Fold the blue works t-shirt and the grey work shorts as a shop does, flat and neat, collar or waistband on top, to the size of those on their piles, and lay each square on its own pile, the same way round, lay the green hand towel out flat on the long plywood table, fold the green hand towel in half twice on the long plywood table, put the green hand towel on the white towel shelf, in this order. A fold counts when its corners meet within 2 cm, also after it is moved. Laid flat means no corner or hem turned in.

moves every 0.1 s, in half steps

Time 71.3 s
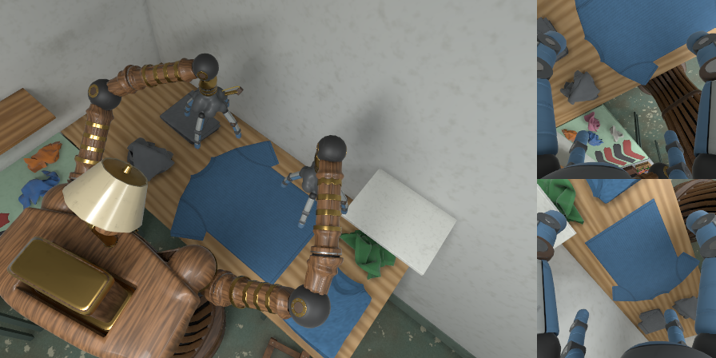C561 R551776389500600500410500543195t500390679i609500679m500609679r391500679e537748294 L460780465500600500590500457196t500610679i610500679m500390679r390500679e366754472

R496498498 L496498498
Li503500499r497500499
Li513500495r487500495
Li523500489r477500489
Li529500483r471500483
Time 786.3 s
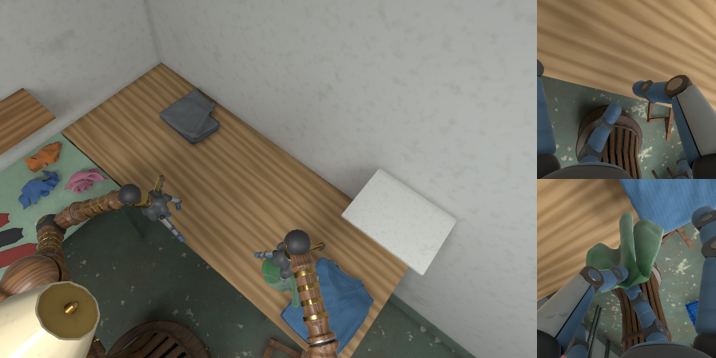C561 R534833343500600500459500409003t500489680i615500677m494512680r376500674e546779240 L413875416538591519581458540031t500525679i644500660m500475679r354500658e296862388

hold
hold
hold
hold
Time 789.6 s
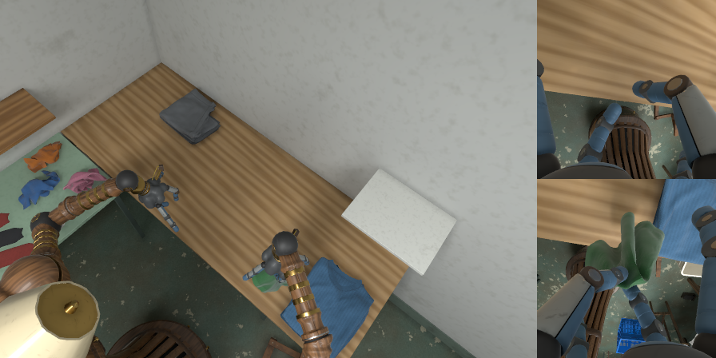C561 R525844345500600500529500404003t500490680i615500677m492512680r376500674e547787243 L409875429540591515585458532031t500525679i644500660m500475679r354500658e292857389

R492520492500474500500 L492498518500504500500
R492522492500474500500m508476485 L492498518500506500500
R491524492500472500500 L493498521
R491524492500472500500 L493498521501504498500
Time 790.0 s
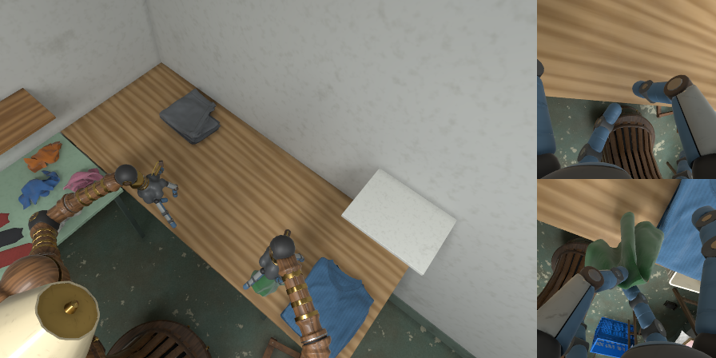C561 R523849344500600500548500412003t500490680i615500677m492512680r376500674e547790242 L407875434540591513586458529031t500525679i644500660m500475679r354500658e291856390

R490524493500474500500 L491498520501506498500
R488526497500474500500 L490496522502506501500
R487528499500472500500 L491496525502504501500
R486528503500472500500e500526509 L491498525500504500500
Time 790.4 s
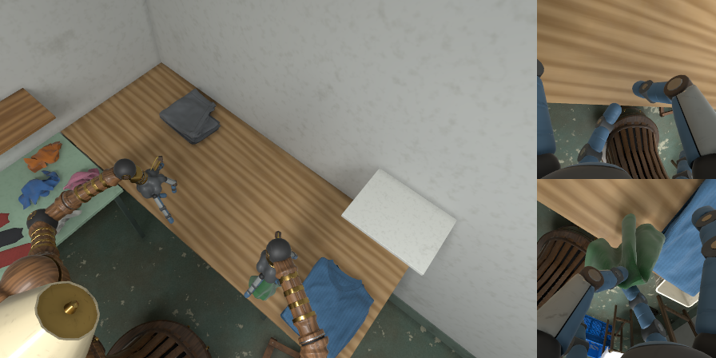C561 R521855343500600500565500424002t500490680i615500677m492512680r376500674e548794243 L405874439541591512587458525031t500525679i644500660m500475679r354500658e290854391

R486528507500476500500e500524515 L491500525500506500500
R484528512499484497500e498518525 L491498526500506500500e504496506
R482528516497492497500 L487496529500506500500
R478530521496496494500 L487496529500506500500
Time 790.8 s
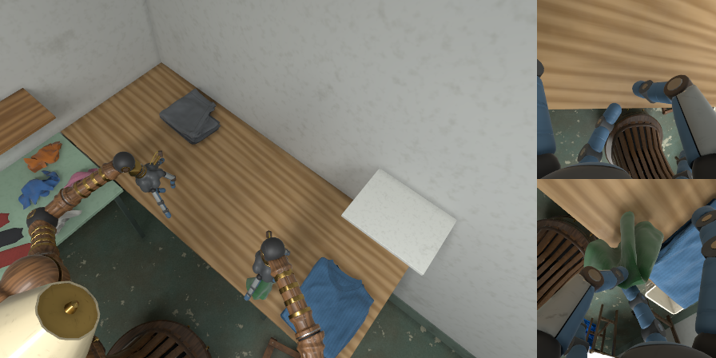C561 R517862346501600498575498434002t500490680i615500677m491512680r376500674e547798248 L403874446541591509588458521031t500525679i644500660m500475679r354500658e290852392

R478530525496498494500 L490498528502506501500
R477528527496498494500 L490498528502506501500
R476528529495498496500 L490498528501506498500
R476530531496498494500 L492496529501506498500
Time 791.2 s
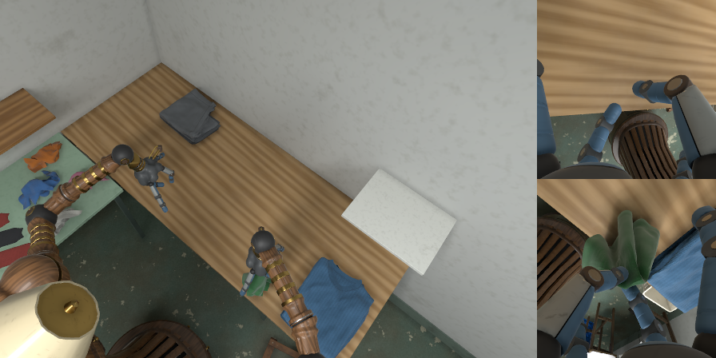C561 R512869353505600495576492435002t500490680i615500677m491512680r376500674e545799258 L400875453542591507589458517031t500525679i644500660m500475679r354500658e290850394

R477528532496498494500 L491496526502506501500
R478528530496498494500 L491496525502506501500
R478528530496498494500 L492496523500504500500
R477528532496500494500 L491498520500504500500
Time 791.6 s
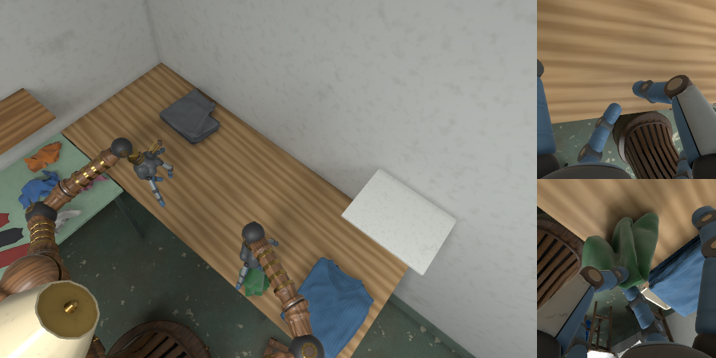C561 R507876360510599491576486437002t500490679i615500677m491512680r376500674e541800270 L398874459542591505590458513031t500525679i644500660m500475679r354500658e291847396

R477526532494500493500 L491498520
R478526530495500491500 L494496519500504500500
R478526530497500492500 L495496517500504500500
R480526531496500494500 L493498516502504501500
